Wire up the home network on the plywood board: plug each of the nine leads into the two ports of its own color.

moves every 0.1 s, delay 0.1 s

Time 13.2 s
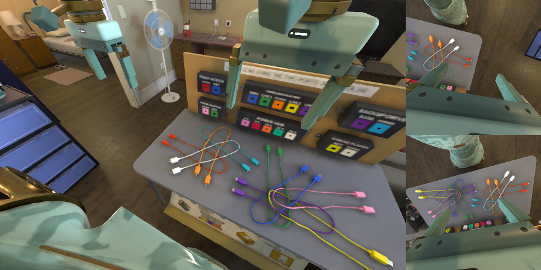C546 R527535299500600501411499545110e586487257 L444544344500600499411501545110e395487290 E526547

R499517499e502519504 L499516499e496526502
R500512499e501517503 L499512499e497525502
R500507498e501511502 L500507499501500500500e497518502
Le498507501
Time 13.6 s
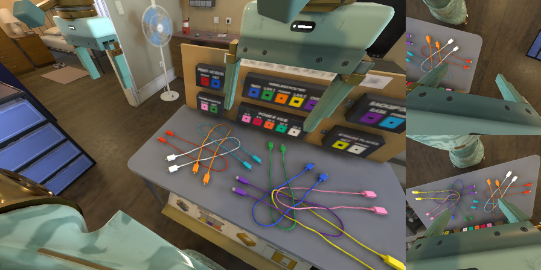C546 R525532295500600501411499545110e586487255 L442541340500600499411500545110e392490288 E526547

L500500498
hold
hold
hold
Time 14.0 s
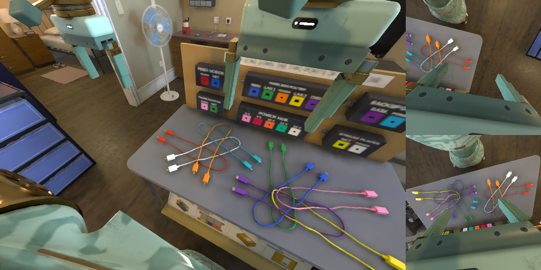C546 R526533295500600501411499545110e586487255 L442541340500600500411500545110e392491289 E526547

E494501
E473505
E443510
E417515
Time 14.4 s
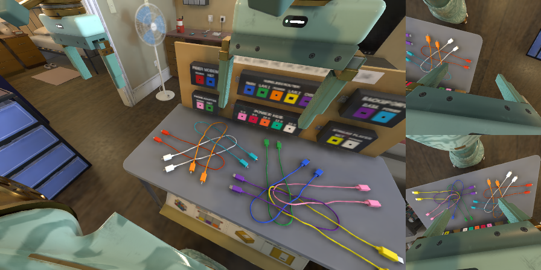C547 R522533297500600501408499539110e584487261 L436541337500600499408500539110e388490282 E523547

E410516
E425513
E454508
hold
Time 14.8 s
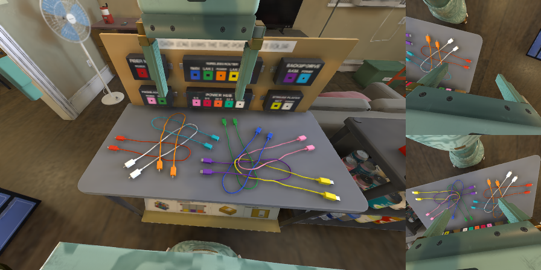C551 R497531301499600500400499503110e568486290 L403540307500600499400500504110e378489239 E501551

hold
hold
hold
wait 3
L500499500500499500500
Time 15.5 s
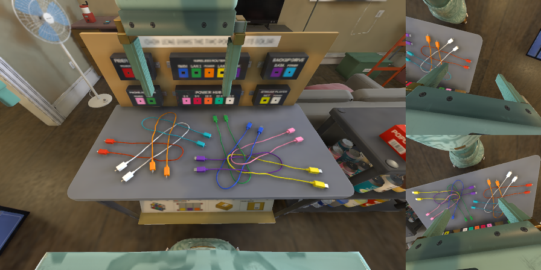C551 R495531301499600500400499501110e567486291 L401540304500600499400500501110e378489236 E500551

L501499502502498500500
L501500504504496500500
L501499505506494500500e495507498
L501498507507492500500e494509498
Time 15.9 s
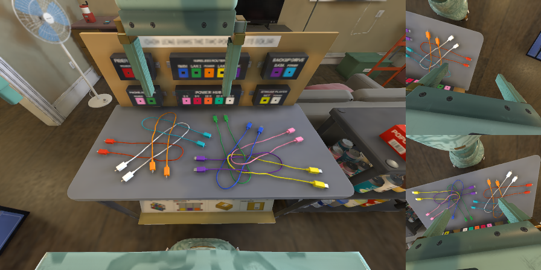C551 R495531301499600500400499501110e567486291 L401540306500600503400500496110e378489235 E500551

L502498510509490500500e494509498
L503497513511488499500e493510497
R500499499 L504494514514486498500e492512496
L505492516516485496500e492513495
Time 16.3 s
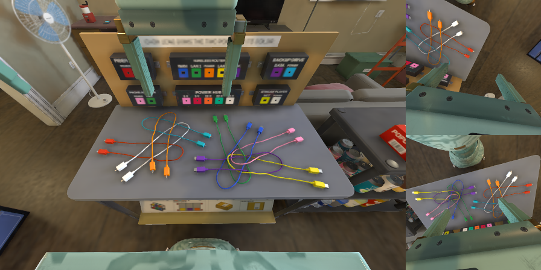C551 R495531301499600500400499501110e567486291 L402538311499598521403504478110e374495234 E500551

L507489518518484494500e491515496
L509486520520483492500e490518497
L511481522523483489500e490520497
L512476523524484486500e490522498
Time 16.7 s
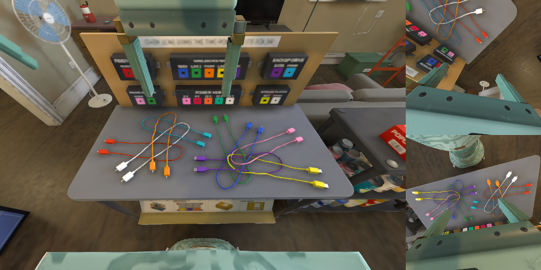C551 R495531301499600500400499501110e567486291 L405534319501590545411521459110e371500233 E500551

L514472523526486483500e489526499
L514470523527491482500e488530499
L513470522527498484500e489533502
L513474524528504488500e489539506
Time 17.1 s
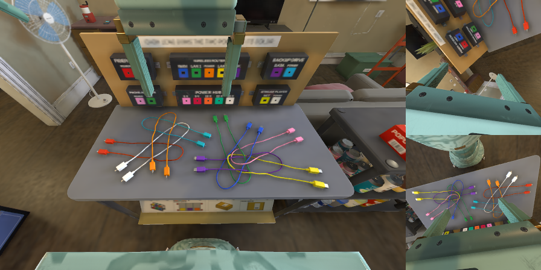C551 R495531301499600500400499501110e567486291 L411522329511565576429558461110e367510232 E500551

R500500500 L514481526528511494500e490544511
L518488527528517502500e493547518
Re499500500 L525493527530520509500e496548523
L529500525530519515500e500542524
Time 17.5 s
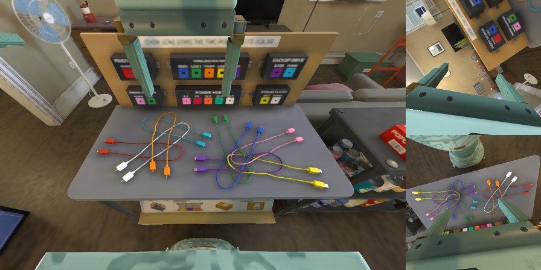C551 R495531301499600500400499501110e567486292 L418514341530528591429570502110e363527237 E500551

L531506521527517520500e504534526
L528514518524514524500e505526522
L523515515524510528500e504517516
L520513513526508531500e504512514
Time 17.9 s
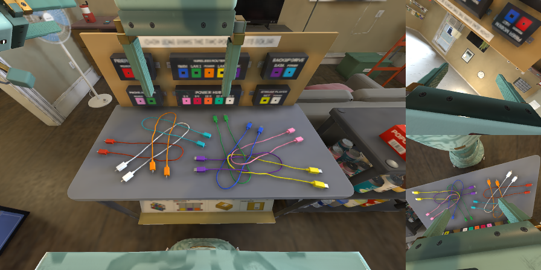C551 R495531301499600500400499501110e567486291 L431518349548504588418537543110e364542247 E500551

L519509510529506533500e503508511
L518506507532504535500e503505510
L519506504534503538500
L521506501535503538500
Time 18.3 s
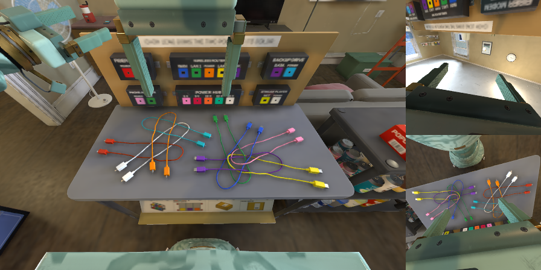C551 R495531301499600500400499501110e567486291 L440522353557490581423461550110e366547254 E500551

L523507498537503538500
L525507494540503539500
L526504489544503540500
L525498483550502542500
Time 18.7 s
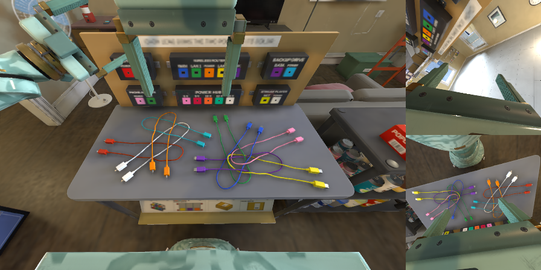C551 R495531301499600500400499501110e567486291 L450524352568482571458411517110e367547257 E500551

L523492478555502544500e500492504
L520490474557502544500e499486502
L516493473558502542500e499488500
L515500473557503541500e499491499
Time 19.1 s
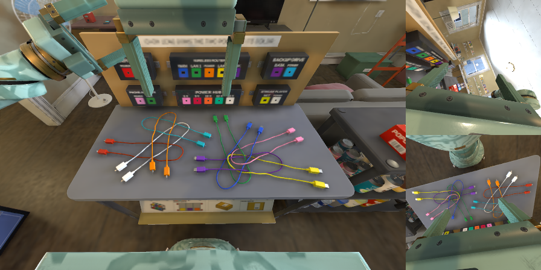C551 R495531301499600500400499501110e567486291 L460521341585480549522430432110e367544259 E500551

L514509475553505539500e498491498
L514518476545509536500
L516528477535514533500
L517539477524518531500
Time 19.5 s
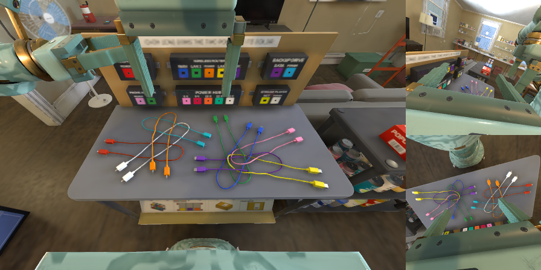C551 R495532301500600500400500501110e567486292 L465527331595498531531499405110e367541259 E500551

L515546479512519530500
L509551480504518531500
L501553483501516532500
L493550488499513532500
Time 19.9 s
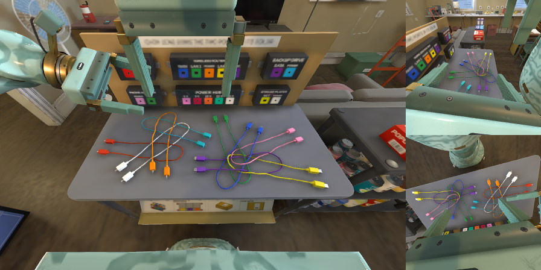C551 R495531301499600500400499501110e567486291 L470551321590544504494523403110e371539268 E500551

L485546493498510532500
L479541497499507531500
L475536500499504531500
L472529503499501530500
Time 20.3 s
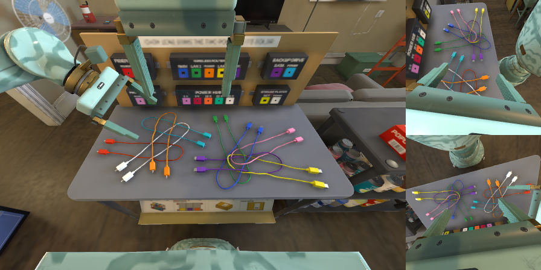C551 R495531301500600500400500501110e567486291 L463568320566575495475515404110e374536273 E500551

L470522505499500529500
L470516507500498527500e510489513
L471511508501496525500e508493511
L472507508501495522500
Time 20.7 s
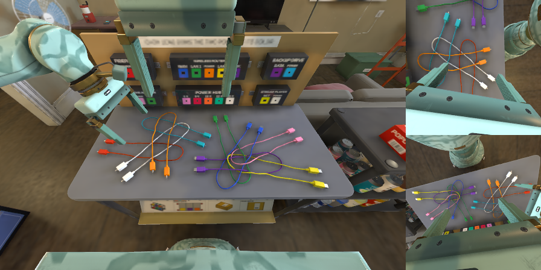C551 R495531301499600500400499501110e567486291 L449577323525597496473503404110e379530280 E500551

L474503507501495520500
L477499507502495518500e507491507
L479498506503495517500e507494507
L482497506502495514500
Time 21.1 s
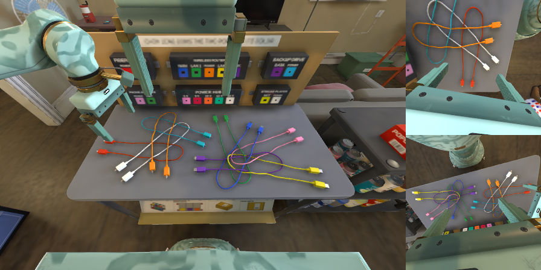C551 R495531301499600500400499501110e567486291 L439578326501600499479499402110e381526282 E500551

L485496505502495512500
L488496504502495510500
L490496502502496508500
L493496502502497506500e501499501
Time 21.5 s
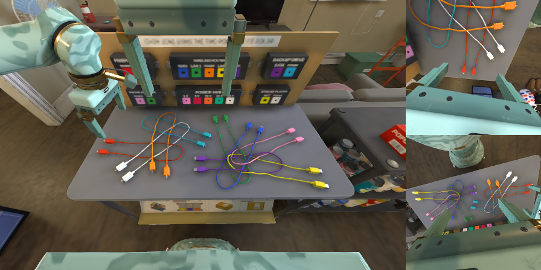C551 R495531301499600500400499501110e567486291 L433576328484599501487499401110e383523284 E500551

L496497501501498504500
L498499500
hold
hold
hold
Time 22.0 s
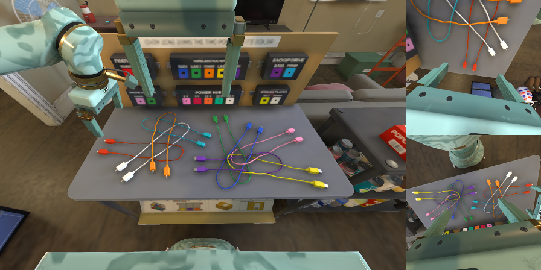C551 R495532301499600500400499501110e567486292 L431576329480598502489500401110e384523285 E500551

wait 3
L500499499
hold
hold
R510505503500502500500 L491506503500500502460
R521512507500506499500 L481513507501500504460
R530517510500514498500 L472521510501500508460
R535519512499523498500 L465528512501500512464
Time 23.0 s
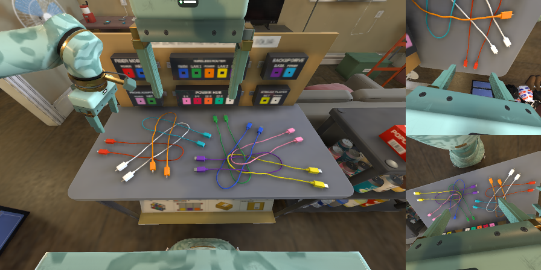C551 R499534303500600500400500505110e571487292 L427579331477597502489500401070e383524284 E500551

R538521513499529497500 L461535513502500515500
R539522513500533496500 L462539513502499516500
R539522513501535495500 L470538511502499514500
R539522513501535495500 L480534507501500510500
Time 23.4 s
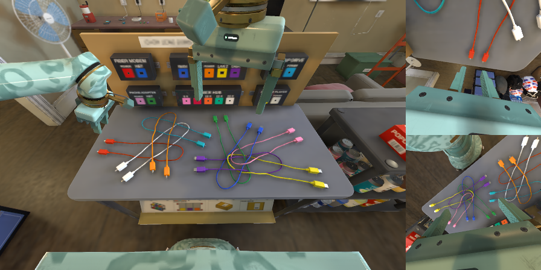C551 R515543308504600499411504545110e584493293 L411593336458591504490500400034e383528285 E500551

R539522513501534495500 L490525503
R539522514501534495500 L496517501
R539522513502535494500 L499509500
R539522513503535494500
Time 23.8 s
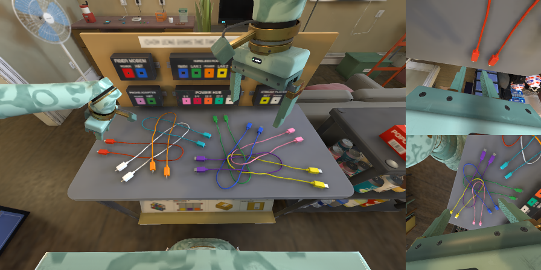C551 R535555315510599496452508587110e598499290 L405606338450587505490500400034e385534287 E500551

R540522513503535494500
R539522513504534494500
R539523514505533494500 L500500499
R539523514505532494500
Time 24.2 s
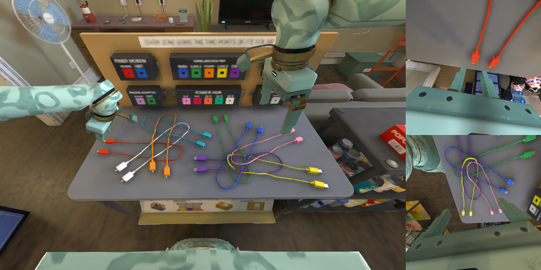C551 R550563320515599494497507600110e605504288 L406606338450587505490500400034e385534287 E500551

R538521513503525495500
R535519512502516497500
R526515509502507498500
R517510506501502499500
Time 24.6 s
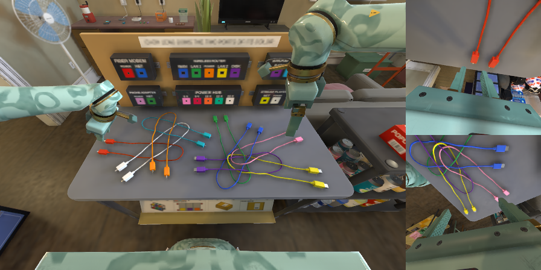C551 R566573326518598492535501594110e612510285 L406606338450587505490500400034e385534287 E500551

R509504503
R503501501
hold
hold
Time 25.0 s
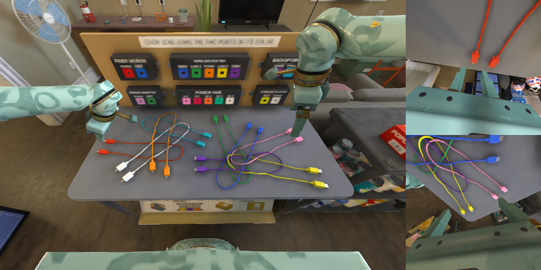C551 R571576328519598492536500593110e614512284 L406606338450587505490500400034e385534287 E500551

hold
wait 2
R499498499
hold
hold
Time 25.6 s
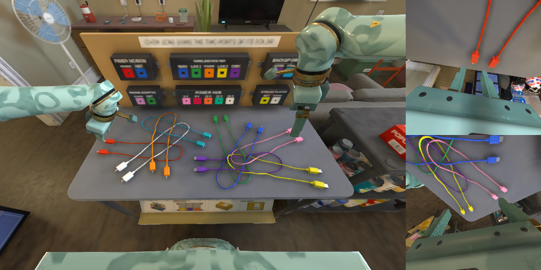C551 R571576328519598492536500593110e614512284 L406606338450587505490500400034e385534287 E500551

hold
L500506500
L500513501
L500517501
L500518501
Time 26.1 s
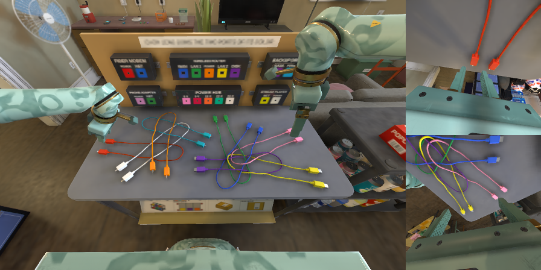C551 R571575328519598492536500593110e614512284 L406609339450587505490500401034e385535288 E500551

L500516500
L500512499
L500507499
hold
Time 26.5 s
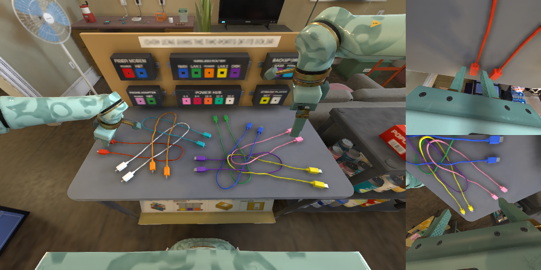C551 R571575328519598492536500593110e614512284 L406616339450587505490500400034e386539288 E500551

L501500500
hold
hold
hold
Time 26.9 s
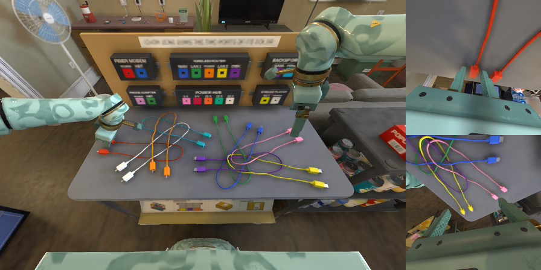C551 R571576328519598492536500593110e614512284 L406617339450587505490500400034e387540289 E500551

L500499499501500500466
hold
hold
L499500500
hold
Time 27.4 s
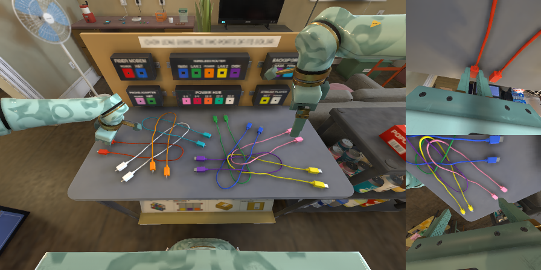C551 R571576328519598492536500593110e614512284 L406617339450587506490501401016e386540288 E500551

hold
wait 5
L500489499
L502477499
L505466499498506498500
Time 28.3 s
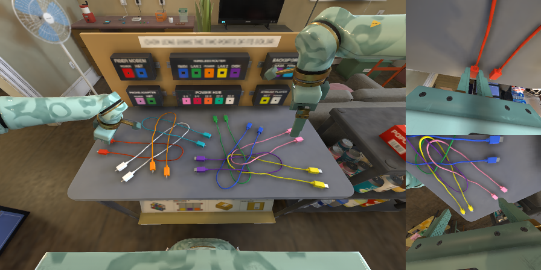C551 R571575328519598492536500593110e614512284 L406612339450587506490501401016e386537288 E500551

L508460498497513497500
L511458498497520495500
L513461498496526494500
L515462500497529495500
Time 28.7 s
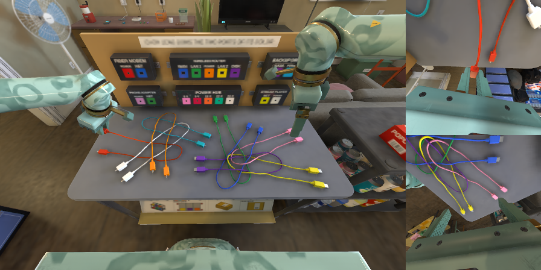C551 R571576328519598492536500593110e614512284 L410595338460590515462498408016e381528282 E500551

L516463502498530495500
L518464506500530496500
L518466509501530498500
L519467513502530499500
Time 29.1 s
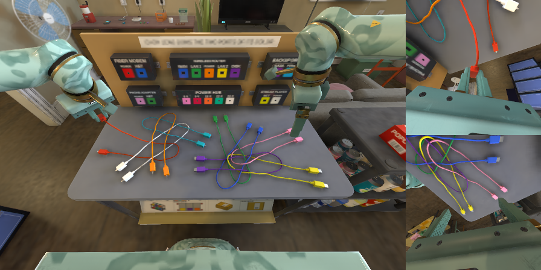C551 R571576328519598492536500593110e614512284 L417581340473592528429500430016e378523277 E500551

L519471518503530500500
L518475525505531501500
L516480530506530502500
L513486537507528503500
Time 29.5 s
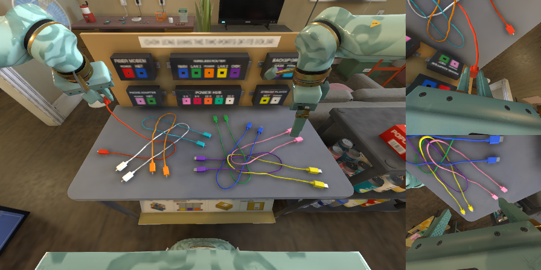C551 R571576328519598492536500593110e614512284 L426568351490590543403502474016e379519277 E500551

L510492541507525503500
L506497540505517502500
L503501535502507501500
L502502527
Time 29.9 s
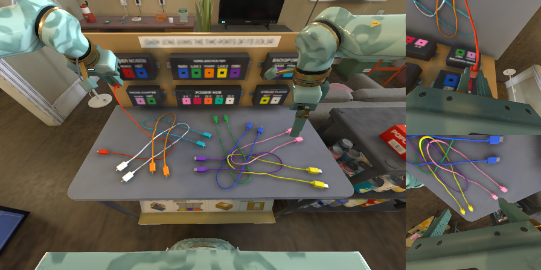C551 R571575328519598492536500593110e614511284 L429567366500587550400500500016e382520281 E500551

L501502518501500500500
L499501509
L499500503
hold
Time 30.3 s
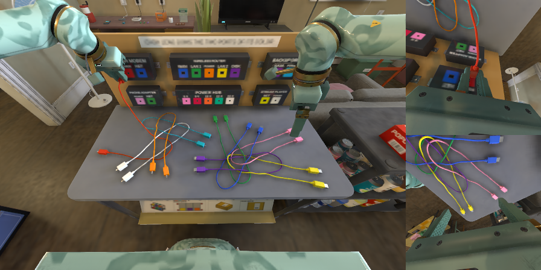C551 R571575328519598492536500593110e614511284 L429567373500586551400500500016e386521286 E500551

L500500500
hold
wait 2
L502502505
L503503512500501501500
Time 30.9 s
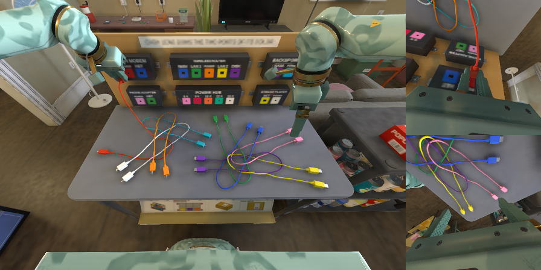C551 R571576328519598492536500593110e614512284 L430567373500586551400500500016e386521287 E500551

L503502515
L501500514
L500499514
L499499515501500500500
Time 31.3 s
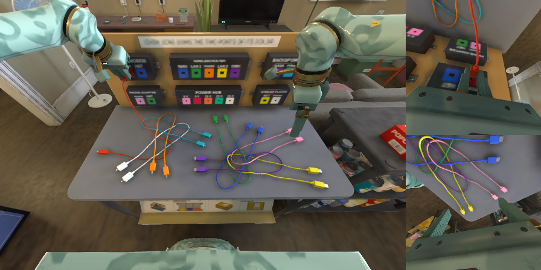C551 R571576328519598492536500593110e614512284 L431569379500586550400499501016e391521290 E500551

L500500517503500500500
L500500519505500500500
L499500516
hold
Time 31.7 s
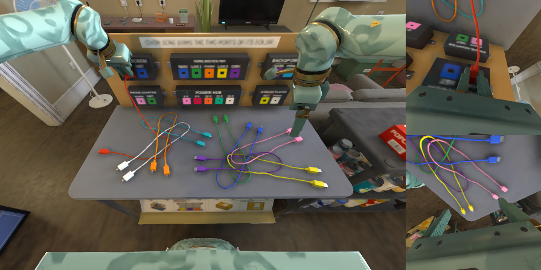C551 R571575328519598493536500593110e614512285 L431569385500586551400499501017e394522295 E500551

hold
hold
L499501505501500500500
L500500499500500500500
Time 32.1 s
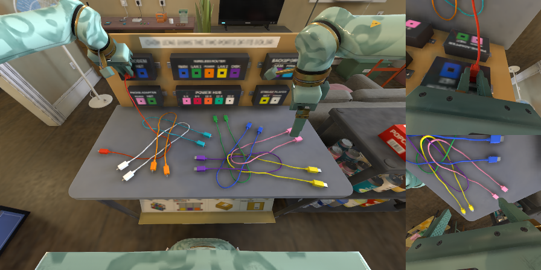C551 R571575328519598493536500593110e614512285 L431569385500586551400500501016e394522295 E500551

L500500498
L500500498499500500500
hold
hold
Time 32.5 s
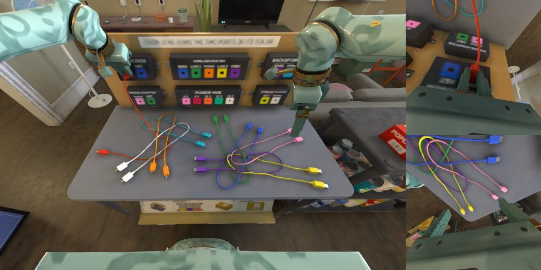C551 R571575328519598492536500593110e614512284 L430568384500586551400499500016e393522293 E500551

L501501499500500500518
hold
hold
hold
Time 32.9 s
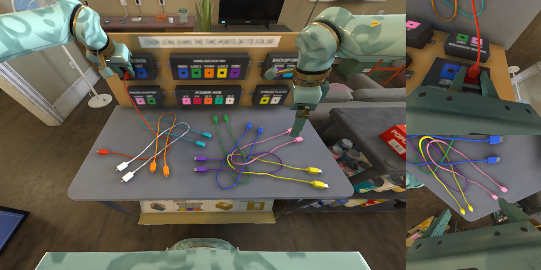C551 R571576328519598492536500593110e614512284 L431569383500586551400499500034e393522293 E500551

hold
hold
hold
L500499499
L500498499
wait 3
